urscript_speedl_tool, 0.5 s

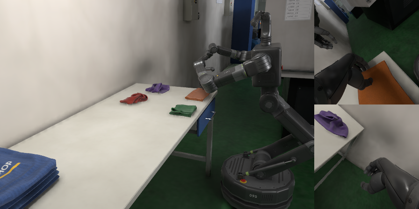R 362 489 2253, 0 100 0, -91 0 41, 26, tips 15 26 124, 21 67 125, 4 67 125, -13 68 122, -28 69 109. L 362 574 2015, 0 100 0, -45 0 -89, 30, tips 15 -24 124, 21 -69 126, 4 -69 125, -13 -70 122, -28 -72 109. Base. Camera 1405, -1 33 94, 100 3 0

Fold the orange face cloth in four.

speedl(in_tool([0.000, 0.000, 0.000, 0.00, 0.00, 0.00]), a=5) # right
rq_move(185) # right
set_thumb([0.000, 0.000, 0.000]) # right
set_index([0.000, 0.000, 0.000]) # right
set_middle([0.000, 0.000, 0.000]) # right
set_ring([0.000, 0.000, 0.000]) # right
set_little([0.000, 0.000, 0.000]) # right
speedl(in_tool([0.003, -0.006, 0.023, 0.01, -0.02, 0.07]), a=5) # left
rq_move(175) # left
set_thumb([0.000, 0.000, 0.000]) # left
set_index([0.000, 0.000, 0.000]) # left
set_middle([0.000, 0.000, 0.000]) # left
set_ring([0.000, 0.000, 0.000]) # left
set_little([0.000, 0.000, 0.000]) # left
set_base([0.000, 0.000, 0.000])
